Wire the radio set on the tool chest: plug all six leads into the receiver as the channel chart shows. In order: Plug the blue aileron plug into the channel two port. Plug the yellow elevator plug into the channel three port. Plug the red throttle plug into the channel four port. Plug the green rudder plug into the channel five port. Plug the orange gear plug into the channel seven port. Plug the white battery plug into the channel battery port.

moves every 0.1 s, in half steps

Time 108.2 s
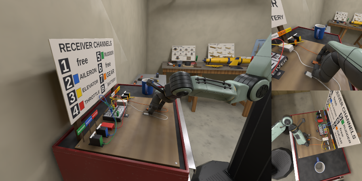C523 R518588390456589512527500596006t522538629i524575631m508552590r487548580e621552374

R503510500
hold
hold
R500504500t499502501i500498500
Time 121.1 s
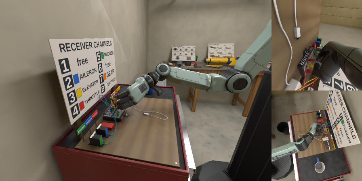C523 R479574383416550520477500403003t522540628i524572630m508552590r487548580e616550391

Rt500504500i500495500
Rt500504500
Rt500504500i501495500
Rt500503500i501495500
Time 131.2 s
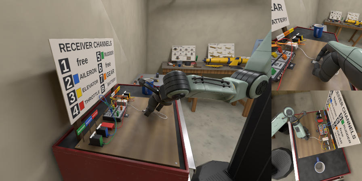C523 R512583379458589516535501594000t522542628i524568631m508554576r487551568e611545367

R479456506i500498499m500499504r500499504
R475466507m500499504
R483482504r500499502
hold
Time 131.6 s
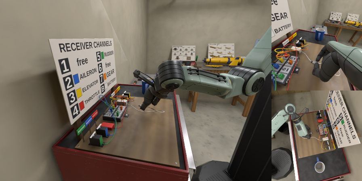C523 R508577380458589516535500593000t522542629i524568631m508552581r487550572e606542367

R500500500501500501500
hold
hold
R500500500
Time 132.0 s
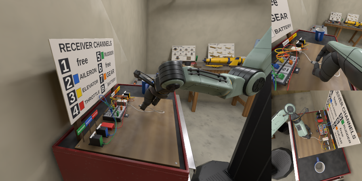C523 R508577380457589516535500593000t522542629i524568630m508552581r487550572e606542367

hold
hold
R500496503497488495500
R497494503495474490500
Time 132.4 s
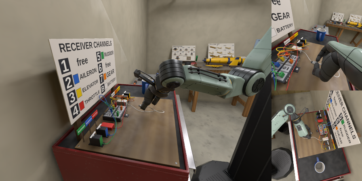C523 R508576380459590512529501596000t522542629i524568630m508552581r487550572e607543367

R495492506495466488500
R495490506493458486500
R493488507492446485500
R493488507493438483500
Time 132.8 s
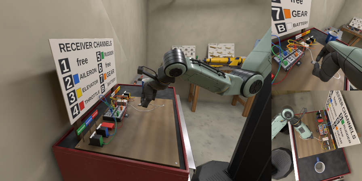C523 R507574381469595494493504600000t522542629i524568630m508552581r487550572e611546372

R493488507496434486500
R493490507498430490500t501503498i501497499
R491490508501428493500t501504498m500501499r500501499
R489490506504428498500i501496499m500501498r500501498
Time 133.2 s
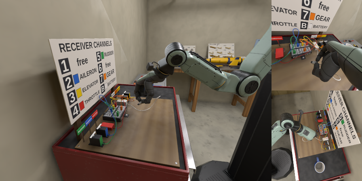C523 R506572382484597481443507582000t522542628i525568631m508553580r487550571e614549379

R489492506507430504500t500505498i500495498m500501497r500501497
R489494506510430506500m500500497
R488494505513432509500m500500497r500501498
R489496504516436512500
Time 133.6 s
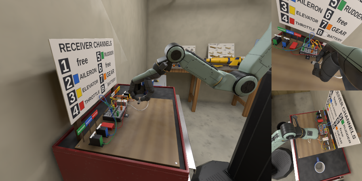C523 R504570383489598483409497542000t522542629i524568631m508554577r487551568e617551384

R489498504519438514500
R489498504521438519500
R489498504524442521500
R489498504527446521500
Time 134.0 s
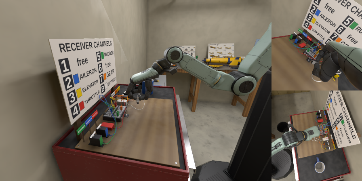C523 R501570384481598495402481495000t522542629i524568631m508554576r487552568e620552388

R489500504530448524500
R489500504531450525500
R489502504534452525500
R489500504536454526500
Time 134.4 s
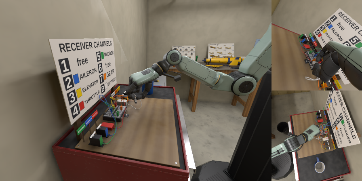C523 R497569386462592509417470453000t522542629i524568631m508554576r487552568e622553390

R489502504537456527500
R489502504539458529500
R489504504537460527500
R489506504537462527500
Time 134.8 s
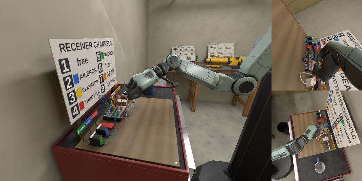C523 R494569387439577518443474422000t522542629i524568631m508554576r487552568e624554391

R489506504536466529500
R490508502536468529500t501506498i501494497
R490508502533472529500
R490508502527476524500
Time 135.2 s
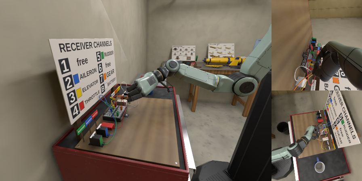C523 R491570387420557519468487406000t522542629i524568631m508554576r487552568e626555392

R490508502521482519500
R487508502514488515500t501505498i501495498
R483510504509494511500t501503498i501497498m500500501r500500501
R472510507504496504500m500500503r500499502
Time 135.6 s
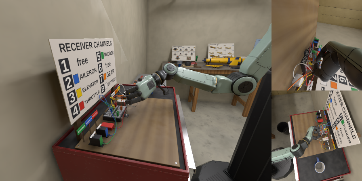C523 R487572388413547518477493403000t522542629i525568631m508553577r487552568e625554392

R468512506m500499504r500498503
R479516506t500504498i500496498r500499503
R493518502i500496499
R503510500m500500501
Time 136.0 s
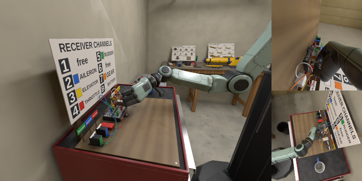C523 R483575389413547517477493403000t522542629i524568631m508552580r487550572e621552394

hold
Rm500500501
Rm500500501r500499501
hold
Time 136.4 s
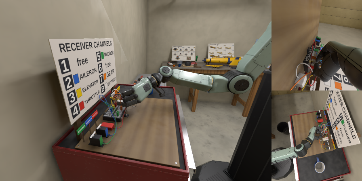C523 R483575389413547517477493403000t522542629i524568632m508552581r487550572e621552393

R500502500t501505498i501495497m500500501
R497504500496500502500t501508496i502492495
R497506500492502503500t501512495i502489494m500501498r500501498
Rm500500497r500501497
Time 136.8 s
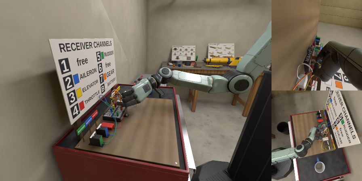C523 R483576389413547516476490403000t522542629i524568631m508553580r487550571e621552394

R500504500m500500496r500501497
Rt502512494m500501497r500501497
hold
hold
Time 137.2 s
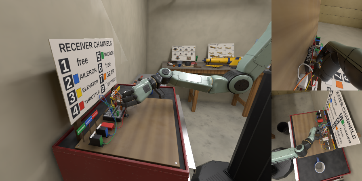C523 R483576389413546516477490403000t522542629i524568632m508554577r487551568e622552394

hold
hold
R500504500
R500504500500498500500
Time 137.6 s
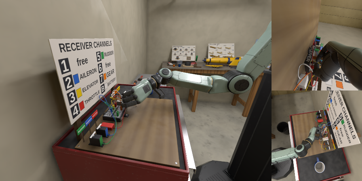C523 R483576389413546516477490403000t522542629i524568632m508554577r487551568e622552394

R500504500t502513493i503487493m500500499
R499504499501500499500i503488493r500501499
R497506497505500497500i502487492
R497506497508498497500t502515492i501485491
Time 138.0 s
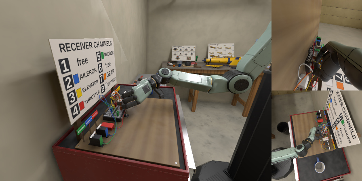C523 R483577389413547517477493403000t521542629i524567632m508554576r487552567e621552394

R497504497510498498500t503518491i502483490
R499504499508500499500t504520489i504482488
R499506499504500498500t505522487i505480486
R500508500497500500500t505524486i505478485
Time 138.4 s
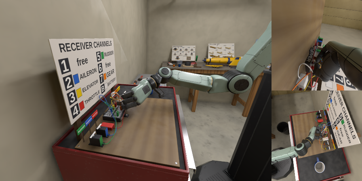C523 R483577388414547518478497402000t520542629i524567632m508554576r487552567e620552393

R500508503490500502500
R500508506485498502500
R500510506482498503500t505524485
R500512506483500504500
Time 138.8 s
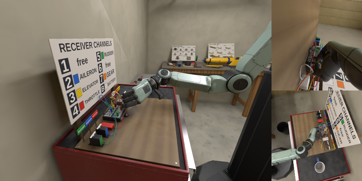C523 R483577389412546512479485403000t520543629i524568632m508554576r487552567e621552395

R502512504487500502500
R499512501499498499500
R499512499508498497500
R498514496515500495500
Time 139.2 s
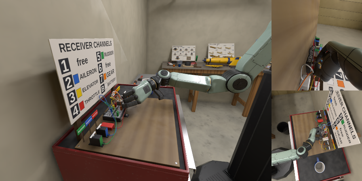C523 R483578389412546512480486403000t520543629i524568632m508554576r487552567e620552395

R497514495520500496500
R498514496517500496500
R498510496511500496500
R499510499503498500500
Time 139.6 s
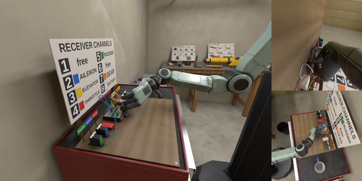C523 R483579388413546516480497402000t519543629i524568632m508554576r487552567e620552394

R499512501493498502500
R499514504486500501500
R500514506480500501500
R499514504483498501500
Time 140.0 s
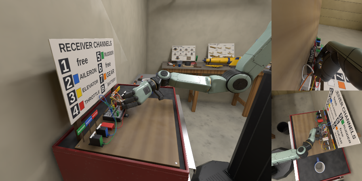C523 R483579389412546510481485403000t519543629i524568632m508554576r487552567e620552395

R499516504
R497514500504500498500
R497514497511500496500
R497514497510500498500
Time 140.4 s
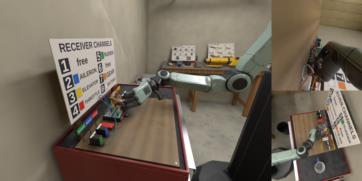C523 R483579389412546511481488402000t518543629i524568632m508554576r487552567e620552395

R499514499504500498500
hold
R497514500
Rt507523486i505477484
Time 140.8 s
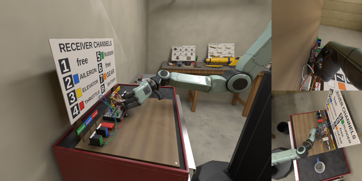C523 R483579389412546512481489402000t518543629i524568632m508554576r487552567e620552395

R497512500t506518490i504483488m500499503r500498503
R497510500t505507496i502495495m500500507r500498506
R497508500t504499499i500503498m500497510r500497510
R499506499t504497500i500504499m500499509r500500508
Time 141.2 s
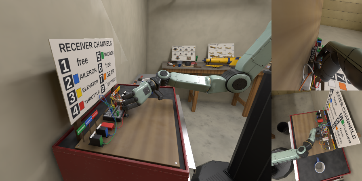C523 R483580389412547512481489402000t521543628i525569630m508552585r487549575e620552395

R499500499i499505500m500500507r500499506
R501494499i499503500
R501486499504502498500t501498501
R499480499505502497500t500499500
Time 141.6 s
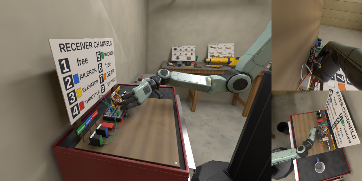C523 R483578389413547513480491402004t523540629i524573630m508552590r487548579e620552394

R497480500507502495500t499500500i500500501
R497480500511504494500t499501500
R492482501510504495500i500499500
R486488501507504495500
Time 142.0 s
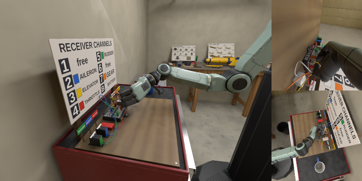C523 R481574389415549518478498402003t522541629i524573631m508552590r487548579e619551394

R490496502
R496500502
hold
hold
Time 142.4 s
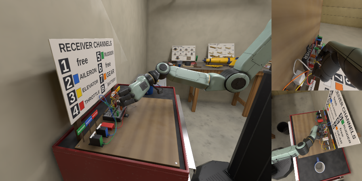C523 R480574389416550520477500403003t522541629i524572631m508552590r487548579e617550394

hold
hold
R500500500
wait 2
Rt500503500i500497500
Rt500505500i500495500
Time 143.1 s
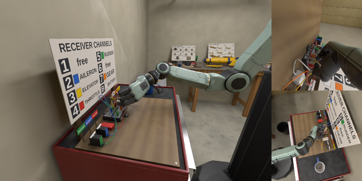C523 R481574389416550520477500403002t522541629i524572631m508552590r487548579e617550394

R500502500
Rt500504500i500495500
Rt500503500i500495500
Rt500504500i500495500
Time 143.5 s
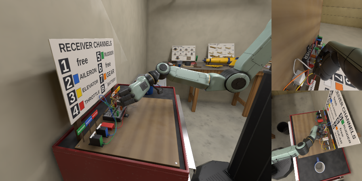C523 R481574389416550520477500403000t522547629i525566631m508552590r487548579e617550394

Rt500504500i501495499
Rt500505499i501495498
Rt500505499i500498499
Rt501503498i501496498m500500499
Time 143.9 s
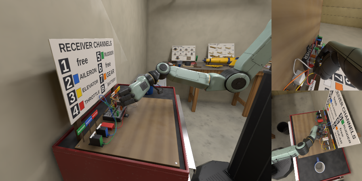C523 R481574389416550520477500403000t522548630i525564632m508552590r487548579e617550394

Rt501506496i501493496m500500496r500500497
Rt501508495i502491495r500500496
R500502500m500500496
R500504500m500500496r500500497
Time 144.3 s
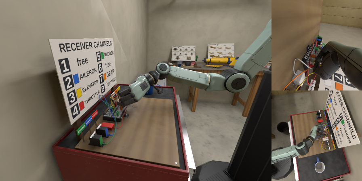C523 R481574389416550520477500403000t523549629i526563631m508553586r487549576e617550394

R500508500m500500496r500500497
R501510499m500500496r500500497
R501512499m500500496r500501497
R500514500m500500496r500501497
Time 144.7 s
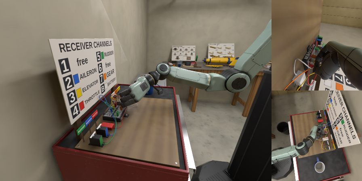C523 R481575389416550520477500403000t523549629i526563631m508553580r487549572e617550394

R500516500m500500497r500501497
R500518500m500501497r500501497
hold
Rr500502498
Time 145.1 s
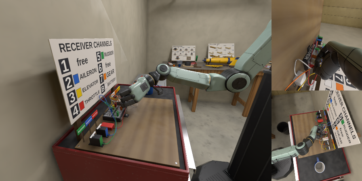C523 R481575389415550520477499403000t522549629i526563631m508554576r487550568e617550394

R500518500
hold
hold
hold
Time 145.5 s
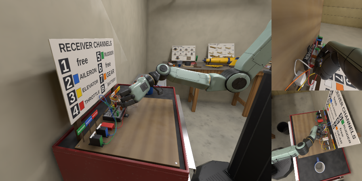C523 R481575389415550520477499403000t522549629i526563631m508554576r487552567e617550394

hold
R500512500t502507496i500494497m500500501r500499501
R500506500t502500498i500501499m500499506r500498505
R500500500t502494499i499508500m500500508r500498506
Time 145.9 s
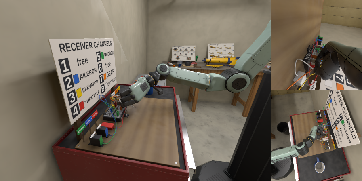C523 R481575389416550520477500403000t520548629i525563630m508553578r487551569e617550394

R501494501t502492500i499509501m500500511r500497509
R511490499t502492501i499509501r500498508
R524488494501500499500t500496501i499504501m500499504
R535486491500500497500t500499500m499500502
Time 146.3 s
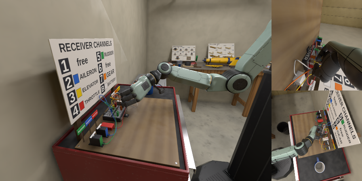C523 R483574389416551520477500403004t522540629i524573631m508553589r487548579e620552393

R542480489498500496500i500499500
R546472484500500494500
R545464479498500493500
R535474467498500493500
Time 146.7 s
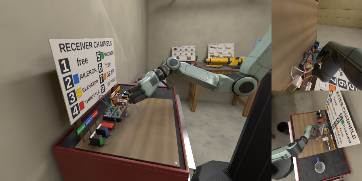C523 R494568385418554519477500403004t522540628i524573631m507553590r487548579e626555391

R523486456498500493500
R513496455
R506498463
R503500479
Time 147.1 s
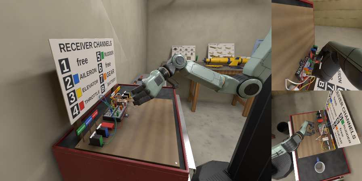C523 R497566376420557519477500403003t522540628i524573631m507553590r487548579e628556389

hold
R500500500499498499500
hold
R500500500500500500500
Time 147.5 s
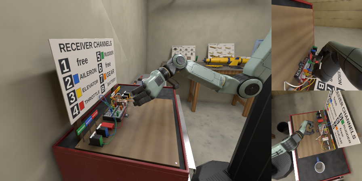C523 R497566375420557518478500402003t522540628i524573631m507553590r487548579e628555388

R503498500t500498500i500502500
R520486496t500495500i499505500
R539474492t500491502i499508500
R554464487t500489502i498510500
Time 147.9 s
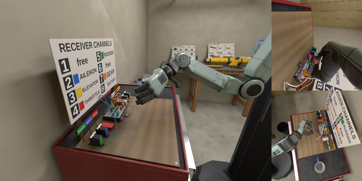C523 R502563375420557518478500403011t522535629i524578631m507553590r487548579e631557388

R563456483t500489501i499511499
R566454483t499489502i498511503
R566456483t497490507i497510508
R557460487t496490513i497510513
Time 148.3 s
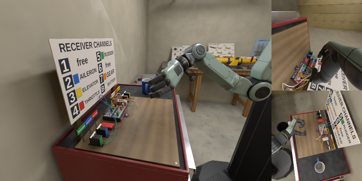C523 R516553371420557518478500403033t521521633i521592635m507553590r487548579e640559387

R550464488t499492514i499506515
R543472490t502494510
R534478492t503498505i501503505
R518488495i500502501
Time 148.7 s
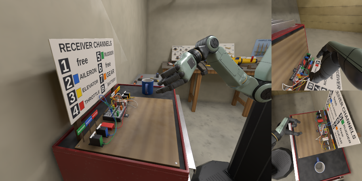C523 R526546369420557518478500403046t521512648i520600650m507553590r487548579e645560386

Rt500499501
hold
Rt498498500
hold
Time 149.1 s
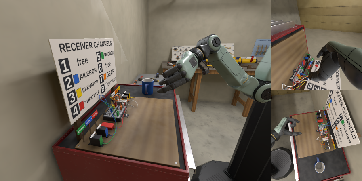C523 R526546369420557518478500403047t520511649i520601650m507553590r487548579e645560386

R500498500t499500500
hold
hold
hold
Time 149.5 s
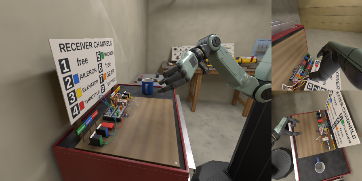C523 R526546369420557518478500403047t520511649i520601650m507553590r487548579e645560386

hold
hold
hold
hold
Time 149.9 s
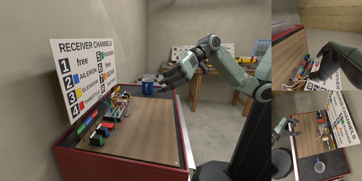C523 R526546369420557518478500403047t520511649i520601650m507553590r487548579e645560386

done
